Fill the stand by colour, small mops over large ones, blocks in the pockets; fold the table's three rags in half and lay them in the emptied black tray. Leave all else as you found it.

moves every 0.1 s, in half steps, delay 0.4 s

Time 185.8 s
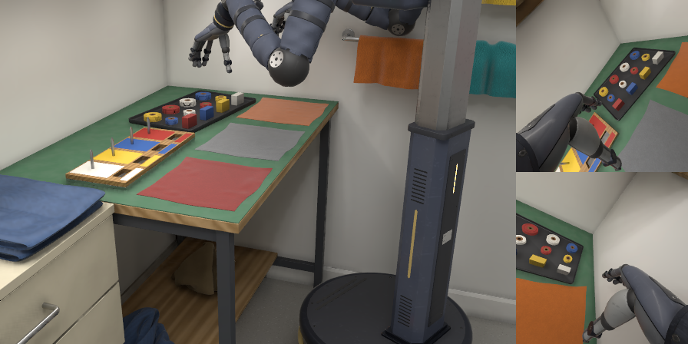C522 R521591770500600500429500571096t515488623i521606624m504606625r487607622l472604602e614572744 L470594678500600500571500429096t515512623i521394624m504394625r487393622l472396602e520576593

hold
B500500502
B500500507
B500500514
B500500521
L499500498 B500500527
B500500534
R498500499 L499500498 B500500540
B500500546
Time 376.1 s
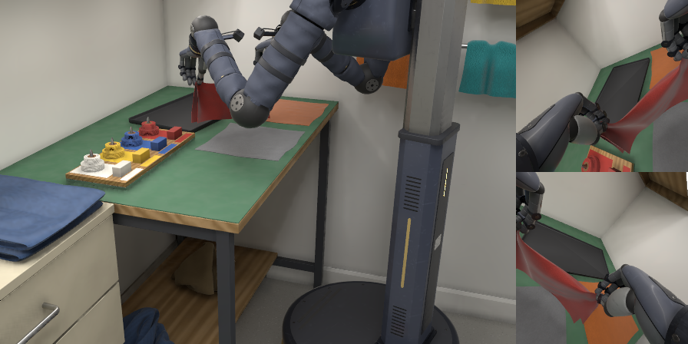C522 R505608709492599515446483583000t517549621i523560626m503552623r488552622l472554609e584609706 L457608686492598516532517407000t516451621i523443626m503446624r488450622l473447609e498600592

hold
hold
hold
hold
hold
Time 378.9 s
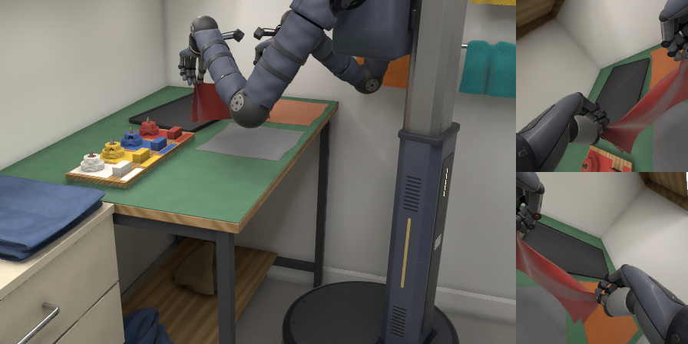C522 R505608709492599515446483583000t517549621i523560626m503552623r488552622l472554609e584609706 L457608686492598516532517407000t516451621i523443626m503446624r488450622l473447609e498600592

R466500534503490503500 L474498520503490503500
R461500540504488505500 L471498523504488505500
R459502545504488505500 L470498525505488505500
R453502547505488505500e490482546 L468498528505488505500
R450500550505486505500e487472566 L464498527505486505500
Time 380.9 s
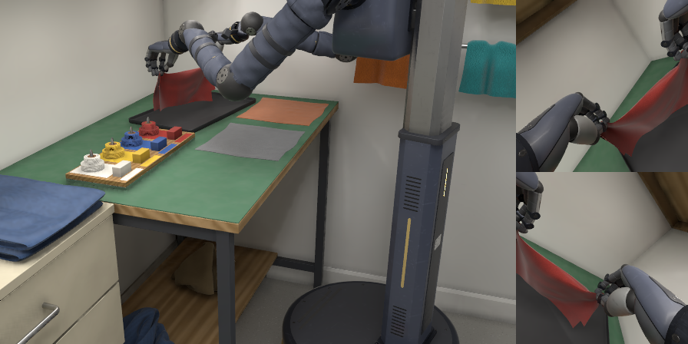C522 R457609756469593522421462549000t517549621i523559626m503552623r488552622l472554609e570591736 L424608714469592522564538433000t516451621i523443626m503446624r488450622l473448609e488590616

R463500529504490505500 L479500522503490503500
R468500526503490503500 L480500518503492503500
R473498522503492503500 L484502517503492503500
R478498519503494503500 L487500514503494503500
R483500515 L491498511502496501500
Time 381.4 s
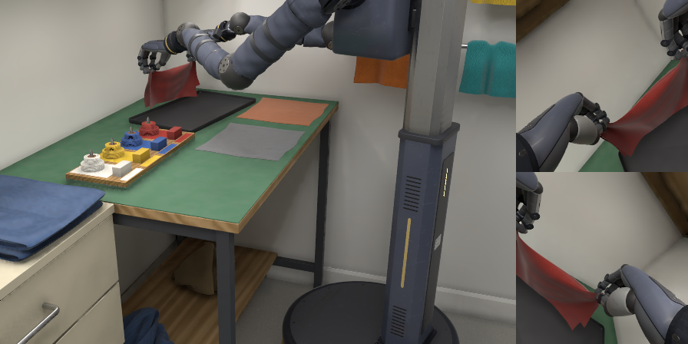C522 R442608768462590522418457537000t517549621i523559626m503552623r488552622l472554609e560580740 L415608723462590522570544443000t516451621i523443626m503446624r488450622l473448609e489585629

R486498510501496502500 L491500507501496502500
R490498507 L493500506
R493498506 L497500503501498502500
hold
L502500499
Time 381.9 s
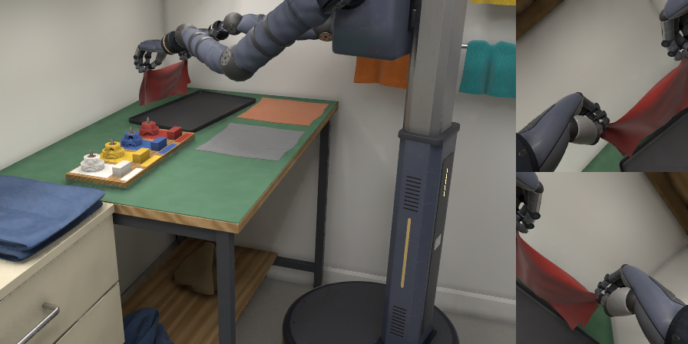C522 R436608774459589522417454531000t517549621i523559626m503552623r488552622l472554609e555575740 L412608727459589522572546448000t516451621i523443626m503446624r488450622l473448609e489582634

R502500499
hold
hold
hold
hold
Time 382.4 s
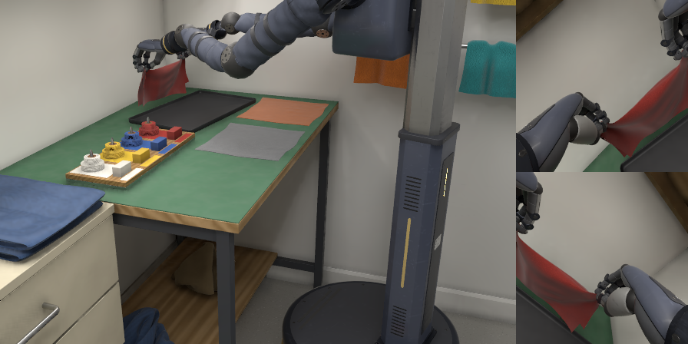C522 R435608775459589521416454530000t517549621i523559626m503552623r488552622l472554609e553573740 L411608728458588521572547449000t516451621i523443626m503446624r488450622l473448609e490581636

hold
hold
hold
hold
hold
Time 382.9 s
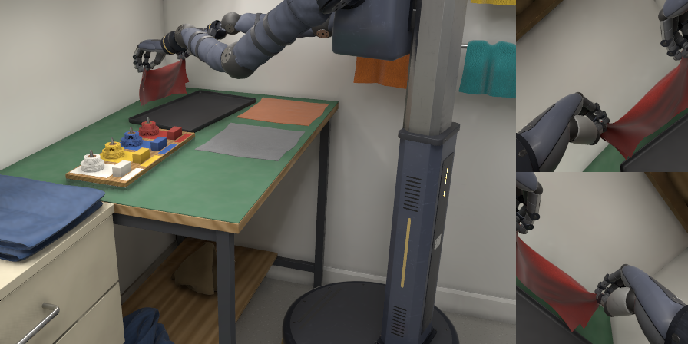C522 R435608775459589521416454530000t517549621i523559626m503552623r488552622l472554609e553573740 L411608728458588521572547449000t516451621i523443626m503446624r488450622l473448609e490581636

hold
hold
hold
hold
hold
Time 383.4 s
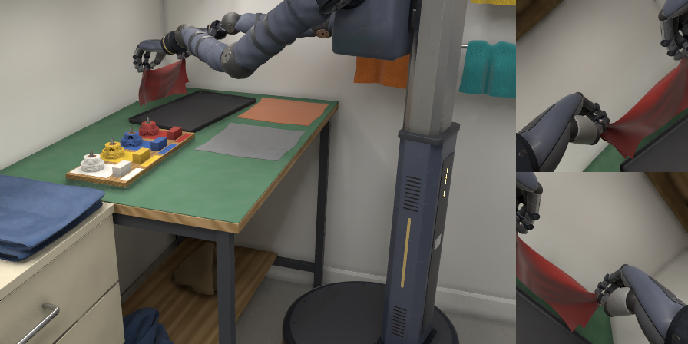C522 R435608775459589521416454530000t517549621i523559626m503552623r488552622l472554609e553573740 L411608728458588521572547449000t516451621i523443626m503446624r488450622l473448609e490581636

hold
R503508497 L503508497
R507518496 L507518496
R509526495 L509524495
R509526495 L509526495
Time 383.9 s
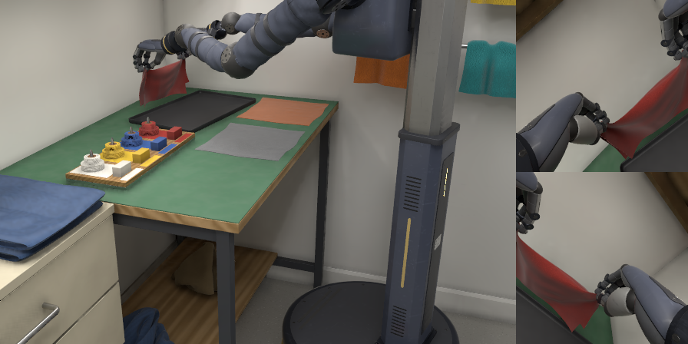C522 R435608775459589521416454530000t517549621i523559626m503552623r488552622l472554609e553573740 L411608728458588521572547449000t516451621i523443626m503446624r488450622l473448609e490581636

R511528495 L511528495
R511528495 L511528495
R513526494 L513526494
R514524492 L516526491
R518520491 L518520489
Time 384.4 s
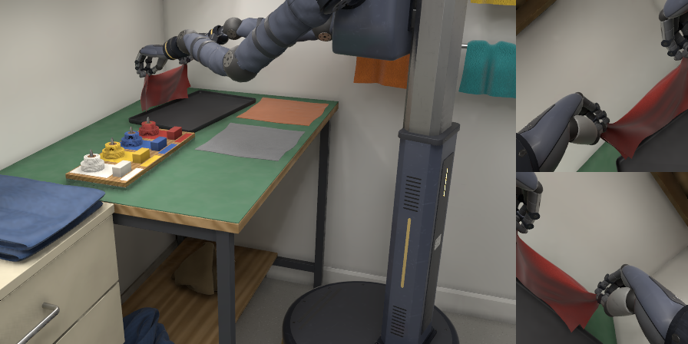C522 R436613774459589521417454530000t517549621i523559626m503552623r488552622l472554609e555576739 L412613727458588521572547449000t516451621i523443626m503446624r488450622l473448609e491584634

R521518488 L520518488
R523516487 L523518487
R524516489 L523516487
R524516489 L524514489
R523516487 L524516489
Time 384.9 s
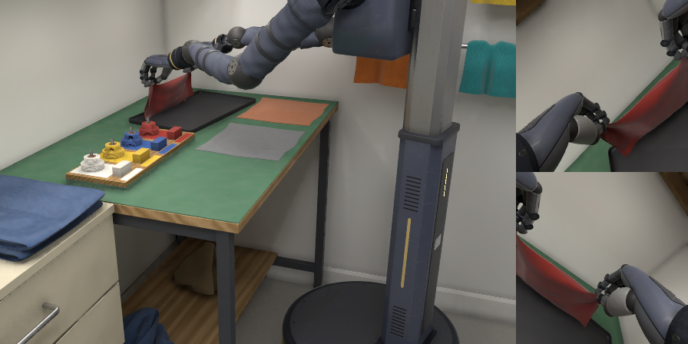C522 R440620772458589521417454530000t517549621i523559626m503552623r488552622l472554609e558581738 L416620725458588522572547449000t516451621i523443626m503446624r488450622l473448609e495588632

R523518487 L524518489
R522518490 L521518488e507516481
R520518490 L522520490
R520520490 L520520490
R521520488 L522520490
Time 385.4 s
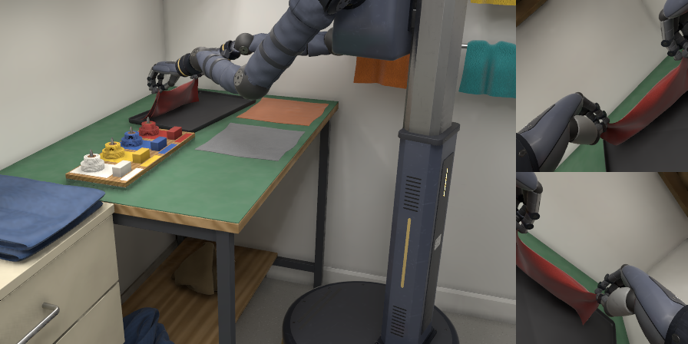C522 R447625768458588521417454530000t517549621i523559626m503552623r488552622l472554609e567588737 L423625721458588521572547449000t516451621i523443626m503446624r488450622l473448609e500595627

R521520488 L521518488
R521520488 L521518488
R522520490e523510500 L520520490
R522520490 L520520490
R522520490 L522520490
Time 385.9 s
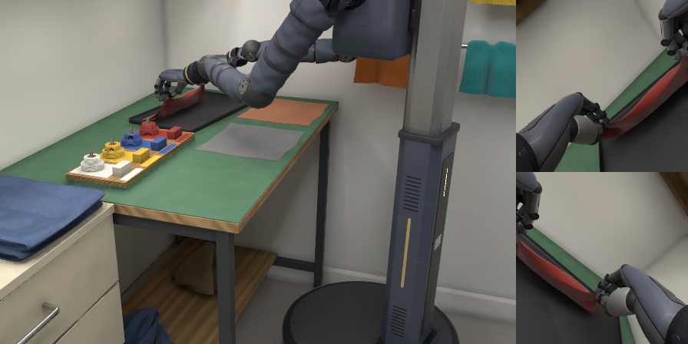C522 R453630765459589521417454530000t517549621i523559626m503552623r488552622l472554609e573593735 L429630718458588521572547449000t516451621i523443626m503446624r488450622l473448609e503599622

R520518490 L522520490
R520518490 L522518490
R520520488 L522520490
R521520488 L520520490
R518516491 L518516491
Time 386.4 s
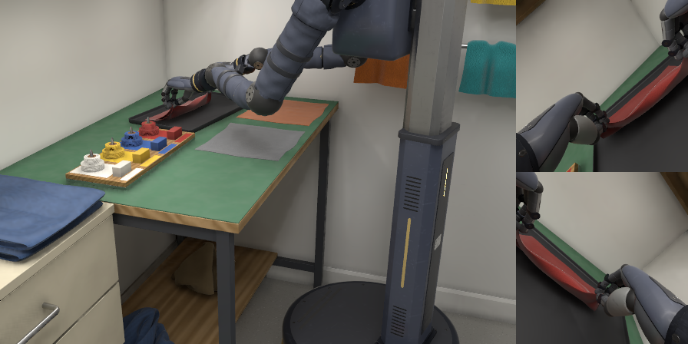C522 R458635763458588521417454530000t517549621i523559626m503552623r488552622l472554609e578596734 L434635716458588521572547449000t516451621i523443626m503446624r488450622l473448609e507602620

R517514493 L516512491
R513512494 L512512492
R509510495 L509508495
R503504497
L502502499
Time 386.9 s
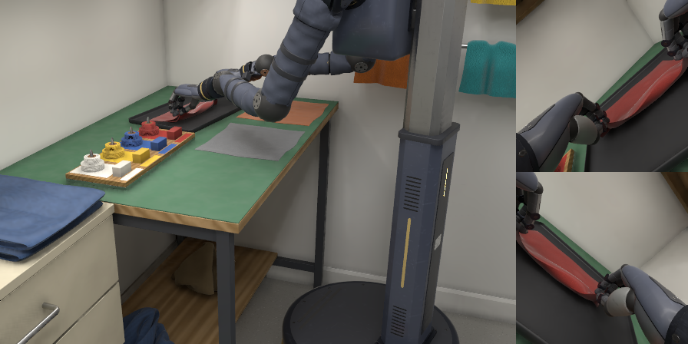C522 R464640760459589521417454530000t517549621i523559626m503552623r488552622l472554609e583599731 L440640713458588522572547449000t516451621i523443626m503446624r488450622l473448609e511605616

hold
hold
hold
Rr500499500
Rt503523486i497479491m501496498r500502500l500502500 Lt504476485i497521490m501506496r500497500l499498501
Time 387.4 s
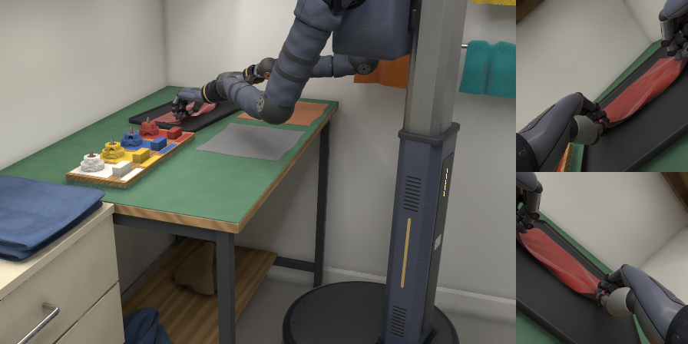C522 R466642759458588521417454530000t517549621i523559626m503552623r488552622l472554609e585600730 L442642712458588521572547449000t516451621i523443626m503446624r488450622l473448609e513606615

Rt500503497i498493496m501505500r499509500l499509501 Lt501497497i498506496m501496499r500491500l499492501
Rt498481503i498506499m500514502r500514500l500515500 Lt500518503i500492499m501487501r500488500l500485501
Rt497476504i497510500m500516503r500510499 Lt501525504i502490499m501486502r500485500l500488500
Rt499474504i498511501m500513502r500509500l501507499 Lt500526504i500489500m501488502r500490500
Rt499488501i499505500m500505500l500504500 Lt500512502i500495501m500495501r500493500l501494499
Rt500497500m500501500 Lt500502500m500499500
